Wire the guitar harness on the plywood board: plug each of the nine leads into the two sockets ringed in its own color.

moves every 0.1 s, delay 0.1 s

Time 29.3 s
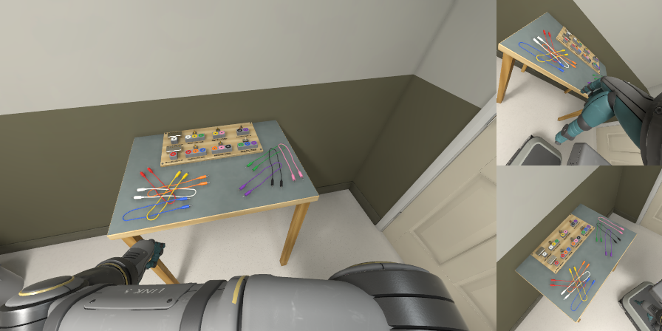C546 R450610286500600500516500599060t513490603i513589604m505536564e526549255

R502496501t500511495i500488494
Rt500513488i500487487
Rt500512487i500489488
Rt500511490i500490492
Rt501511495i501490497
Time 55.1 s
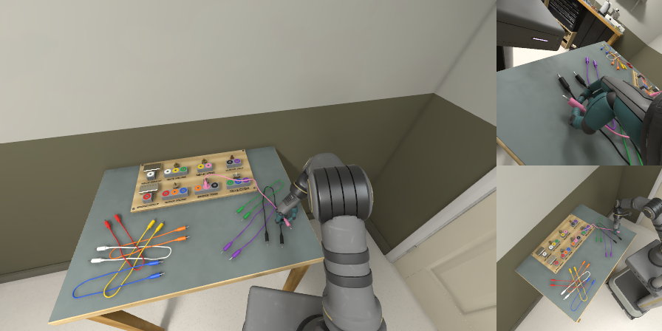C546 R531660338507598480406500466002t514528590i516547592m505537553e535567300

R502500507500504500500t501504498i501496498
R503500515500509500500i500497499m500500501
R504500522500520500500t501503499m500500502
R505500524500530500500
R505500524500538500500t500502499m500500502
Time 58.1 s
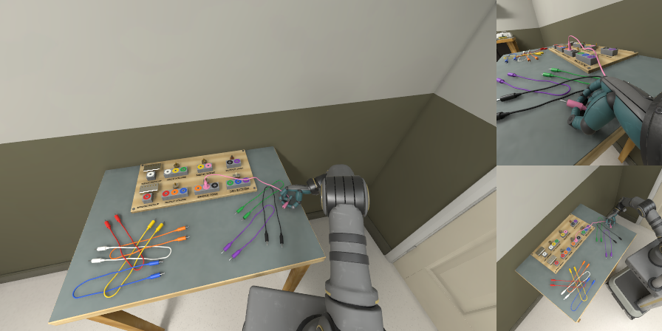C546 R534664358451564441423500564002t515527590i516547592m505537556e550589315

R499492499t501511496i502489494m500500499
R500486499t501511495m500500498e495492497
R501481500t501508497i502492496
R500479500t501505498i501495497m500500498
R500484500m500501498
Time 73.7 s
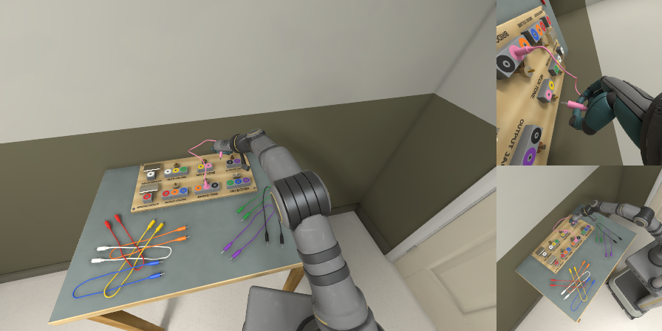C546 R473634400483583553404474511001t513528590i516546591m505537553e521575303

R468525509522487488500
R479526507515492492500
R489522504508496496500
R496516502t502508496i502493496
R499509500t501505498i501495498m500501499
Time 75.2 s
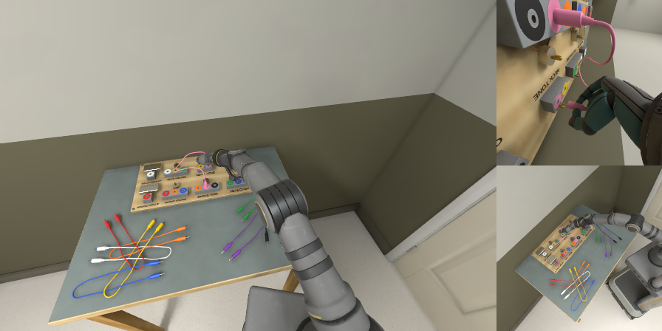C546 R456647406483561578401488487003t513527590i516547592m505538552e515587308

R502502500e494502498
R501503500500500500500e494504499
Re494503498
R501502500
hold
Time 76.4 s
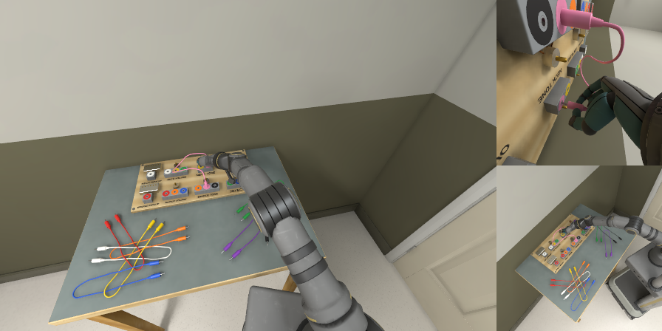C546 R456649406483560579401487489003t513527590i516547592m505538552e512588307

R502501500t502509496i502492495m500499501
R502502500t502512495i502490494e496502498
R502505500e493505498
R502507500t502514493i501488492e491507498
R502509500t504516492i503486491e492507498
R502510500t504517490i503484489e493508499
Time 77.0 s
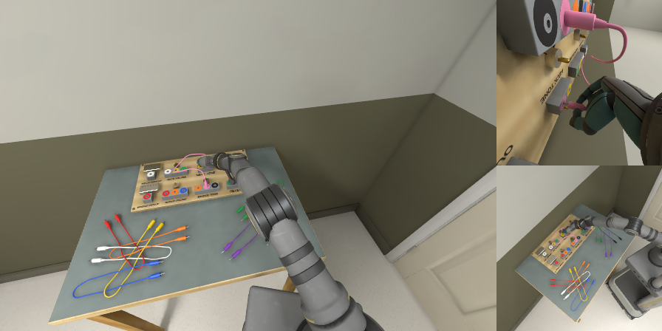C546 R456650406483559579402486489001t512528590i516546591m505537553e510589306

R502510501t505519488i504482487e494508499
R503512501t505521486i504480485e494509500
R503514501499501500500t506522486i504479484e493510500
R503515501t507521487i505479484e494510500
R503514501
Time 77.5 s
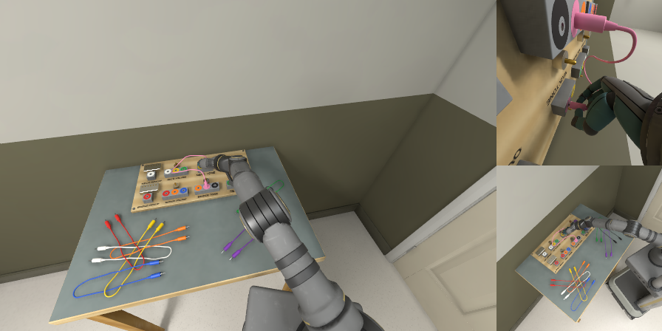C546 R456652406483559579402486489000t509530589i516547591m505537553e507591306

hold
R503505500
R503501500
hold
R503501500
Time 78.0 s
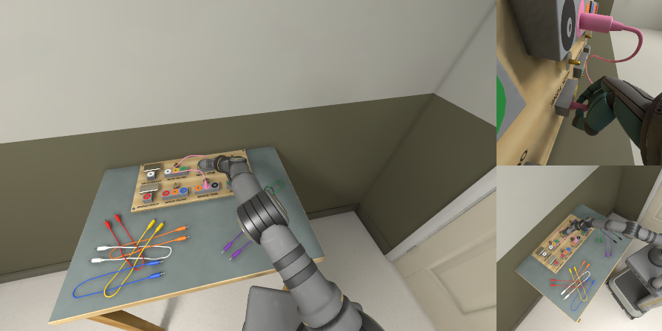C546 R457653406483560578402485490000t509530589i515547592m505537553e506592305

hold
hold
R503501500t504511494i502488493
R503500500t499500500i500499500
R503498500t500499500i500501500
R503495501t500498500
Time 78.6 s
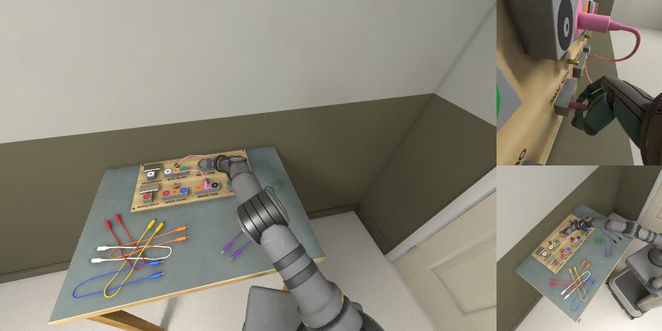C546 R457653406483560578402486490000t510530589i516547592m505537553e507592305

R502489501500499499500t500498500i499501499
R502483501500498498500t500497500i500501499
R501481501t502495500i499505499m500499503
R501484501500499498500t503497501i499506499m500500505
R501490500t504499501i499504500m500500506
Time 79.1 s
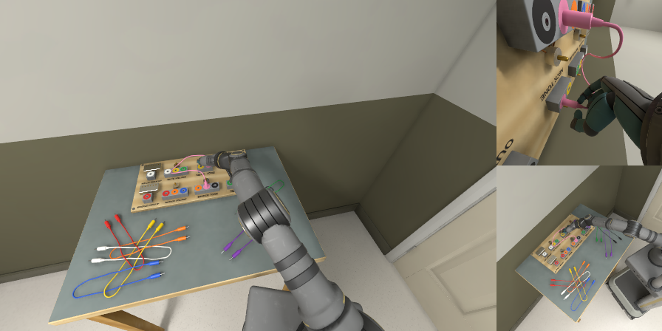C546 R457648406483560578401488489006t510526590i515551592m505537554e507589304

Ri500501500m500500505
Rt502500500m500500505
hold
Rt501500500m500500502
hold
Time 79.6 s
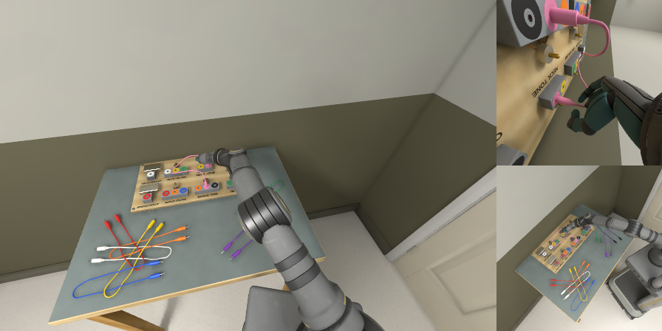C546 R457646406484561578401489488009t514524590i515555592m505537562e507588304

hold
Rt501505500i501495500
hold
Rt500504500i500495500
Ri500495500
Ri500495500
Rt500501500i501495500
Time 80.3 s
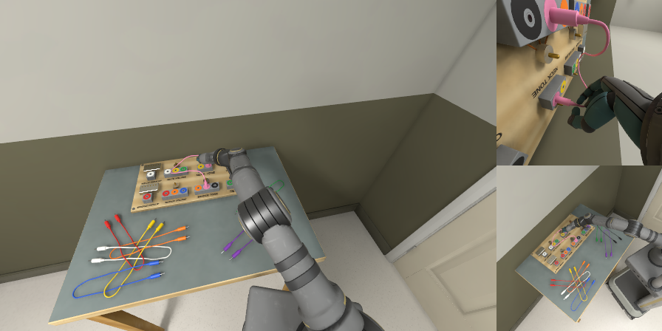C546 R457646406484561578401489488002t515529591i515549592m505537562e507588304

Rt500503500i501495500
Rt500504500i501495499
R501500500t500504500i501495499
Rt500504500i500500499
Rt500505499
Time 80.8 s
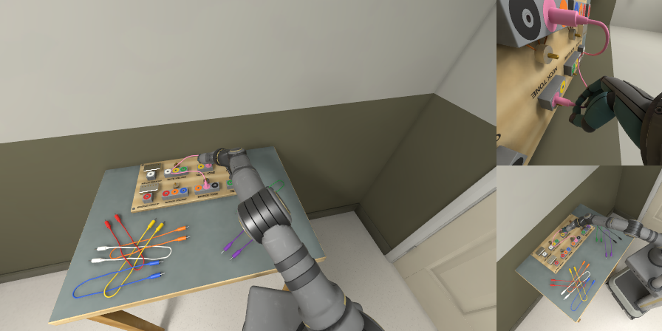C546 R457646406484561578401489488000t515532591i516544593m505537562e507588304

hold
R501502500t500500499
R500505500t501502498i501496498
R500509500t501504497i501493497m500500497
R501512500
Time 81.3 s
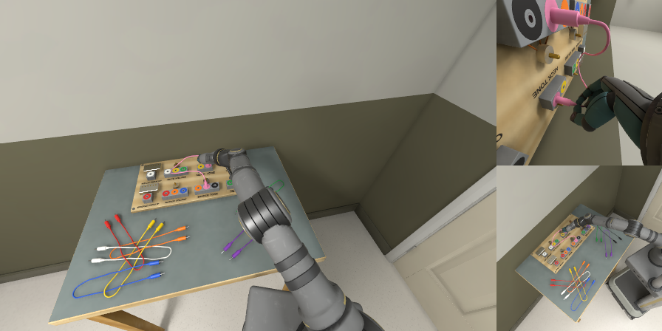C546 R457646406484560578401489488000t514534590i516546592m505537562e507589304

R501515501t502505498i501493497
R502517501t503506497i501493496m500500497
R502517501499500500500t504507497i501492495
R502520501i501491495m500500497
R502521501m500500497
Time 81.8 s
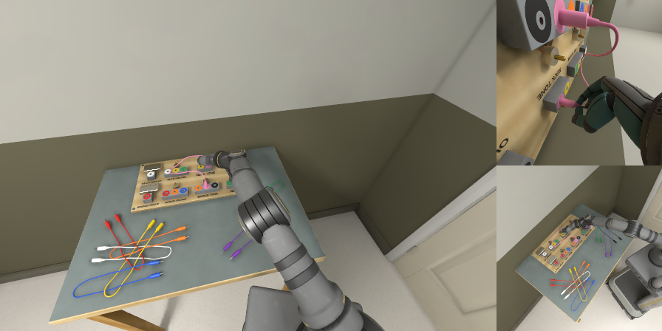C546 R457648406483560578401488488000t511533590i516546592m505537558e507590305

R502522501
R502517501
R502508501m500500498
R502504501
R502503501
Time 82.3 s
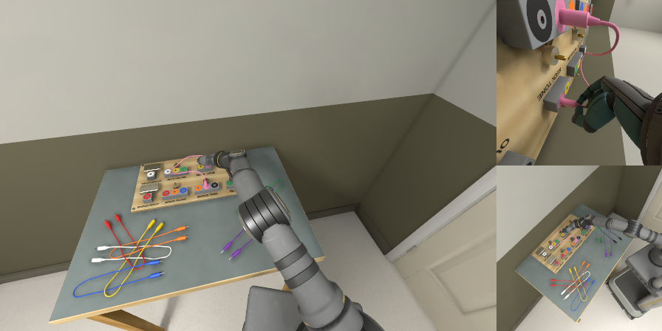C546 R457648407483560578402487488000t511534589i516547591m506537555e507590306

hold
hold
R502502501m500501499
R502500500t504503498i501496497m500500501
R503497496t503494501i499506500m500500505
R504492491t502487502i498512500m500498507
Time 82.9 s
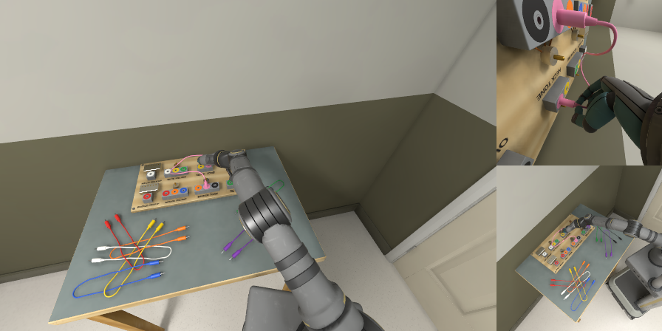C546 R457648406483561578401488488000t512533590i516546592m506537553e507589305

R506480481t501486501i498513500m500499507
R507467473t500490500m500500505e499463475
R507455470i500504500
R507450472
R506455479
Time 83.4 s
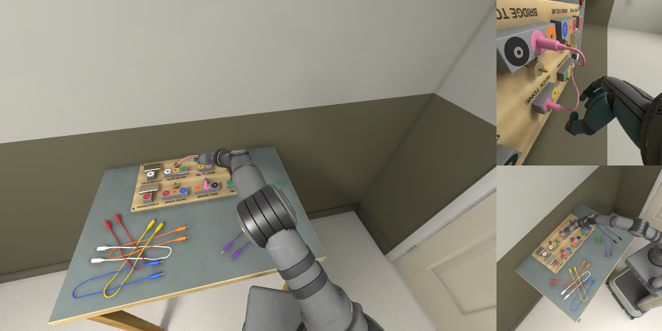C546 R459638398484561578401488488016t514520591i514560592m506536562e507577297

R504467486
R502482494
hold
hold
hold
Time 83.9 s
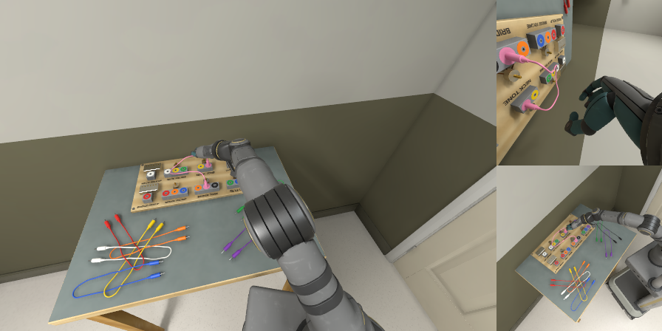C546 R460625392484561578401488488016t514519591i514560592m506536562e510568290

hold
R503500499498500501500
R506502498494500503500
R510505496488501507500
R515508493480502511500e513499510
R521509489472503514500e519498513
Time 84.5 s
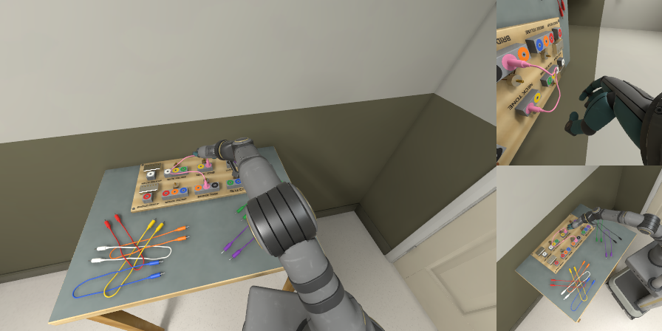C546 R462626391481567572402482490016t514519591i514560592m506536562e511568290

R527509485465503515500e525497515
R532507480459504516500e529497515
R536504475453505515500e532497515
R541500470449506514500e534497512
R545496467447507511500e536497510
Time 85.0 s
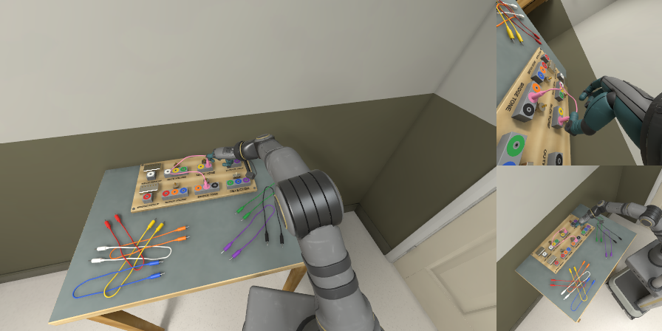C546 R474631381465590527409461514016t514519591i514560592m506536562e522567296

R547492466447508508500e536497507
R548489467449508504500e534497505
R546487468452508501500e531497502
R542487471457507498500e528497500
R536488476464506497500e523498499
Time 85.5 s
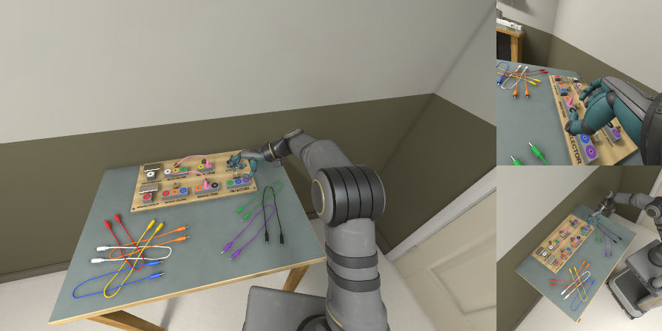C546 R493627364455582464417478551016t514519591i514560592m506536562e537565298

R529490482472505497500e518499499
R520493488481503497500e512499499
R511496493490502498500e506500499
hold
R502499499499500500500
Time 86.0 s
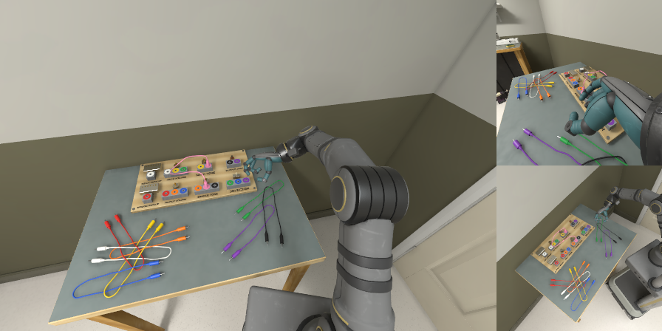C546 R503623357455567441420499560016t514519591i514560592m506536562e544564298

hold
hold
R500501500
R500506500
R500513500
R501526500
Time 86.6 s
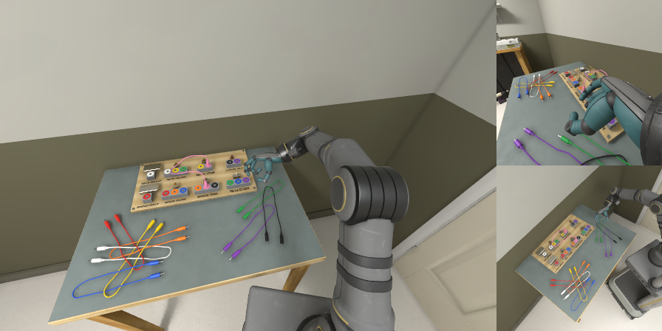C546 R503624356455567441420500560016t514519591i514560592m506536562e544564298

R501540500
R501552500
R500557500
R500553500
R501545500
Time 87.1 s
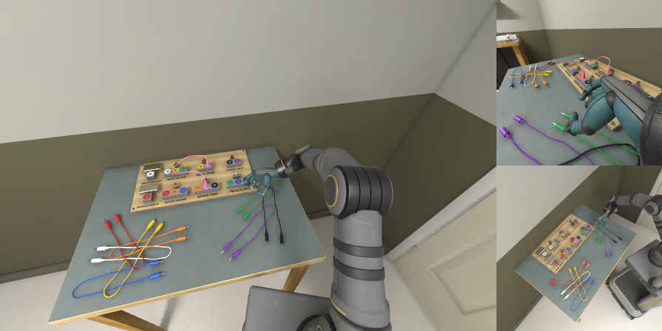C546 R503641357455567440420500560016t514519591i514560592m506536562e545570304

R501532500
R501521500
R501510500
R501504500
hold
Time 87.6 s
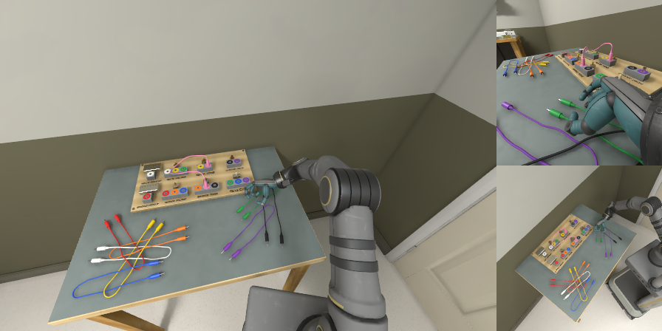C546 R503655356455567441420500560016t514519591i514560592m506536562e546577309

hold
hold
R499500496t500501500i500499500
R497502492500501500500t500504499i500496499m500500499
R495505486500504500500t500501500i500499500m499500500
R493508481500506500500t500504499i500497499m500500499
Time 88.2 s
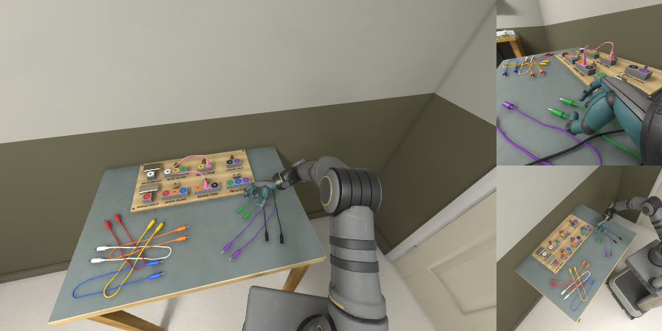C546 R502655355455567441420500561015t514520590i514559591m506536562e546577308

R492510479500508500500t500500501i500499500m500500501
R492512479500507500500t500501500i500498500
R494514484500505500500t501503499i501495499m500500499
R496515488500503500500t501500500i500500501m500500501
R498512493t500499500
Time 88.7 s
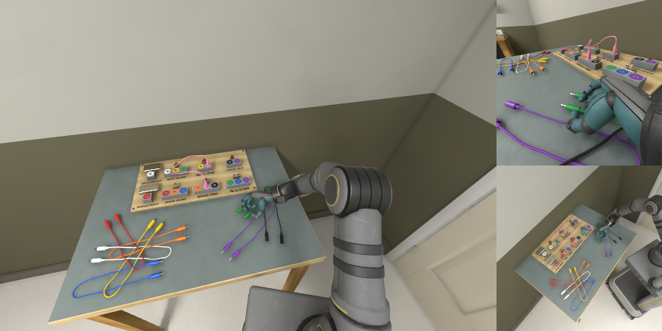C546 R499661347449567446427500568009t514523590i515554591m505536562e546572305

R499509497m500500501
R498504501
R496503504i500501500e494503503
hold
hold
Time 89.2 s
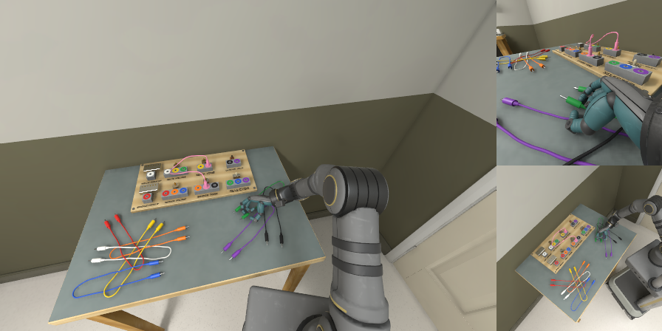C546 R497664347449567446428500569012t515522590i515555591m505536562e546574306

Ri499502500
Rt499501501m500501501
Ri499503500
hold
Rt499504500i500498501
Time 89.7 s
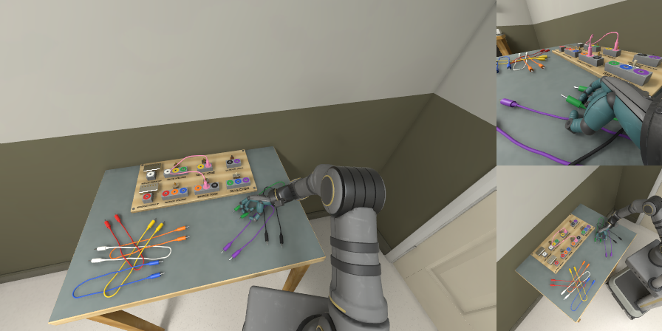C546 R497664347449567446428500569013t515522591i514557591m505537562e545574307

Rt499506500i500496501
hold
Ri501495500
Ri501495500
Ri500495500
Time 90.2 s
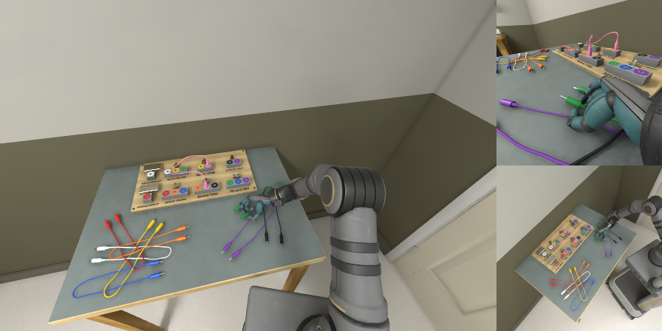C546 R497664347449567446428500569007t515526591i515554592m505537562e545574307

R500501500i499501500
Rt499502500
Rt500503500
Rt500504499
Rt499504499i500501500
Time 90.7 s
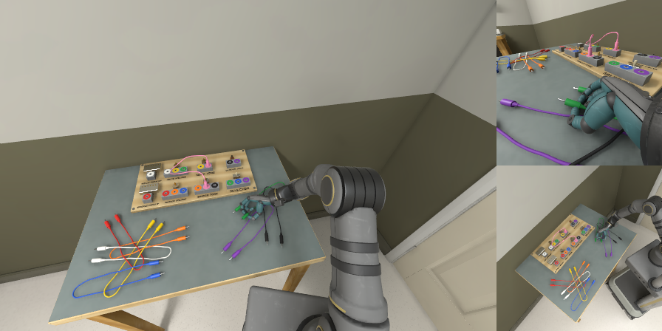C546 R497664347449567446428500569005t515527591i515552591m505537562e545574307

Rt499504499
Rt499501498i500498499m500500499
Rt500505497i501493498m500500497
Rt500509495i502490496
Ri502491495m500500497
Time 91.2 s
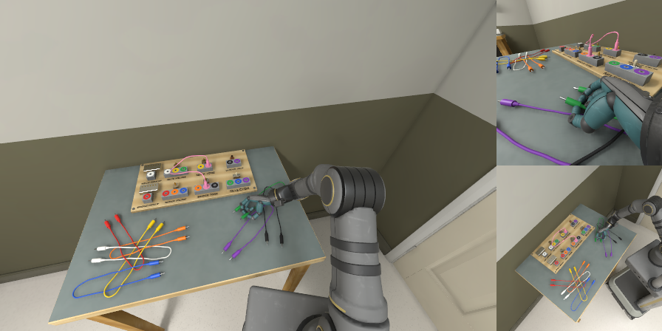C546 R497664347449567446428500569001t515530590i515551591m505537561e545574307

Rt501509496i502491496m500500497
hold
Rm500500497
R501497500t500510495
R501494500m500500498
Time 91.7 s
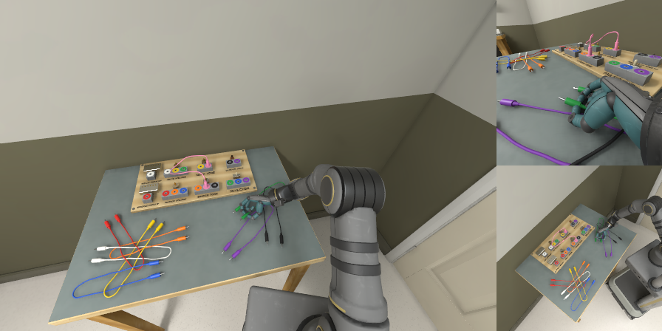C546 R497664347449567446428500569000t516531590i517550591m505537557e545574307

R500489500t500509496i500492496m500500498
R500485500t500505498i499495498m500500498
R500480500t500504498i499496498m500500498
R501479500m500500498
R501485500i501496498
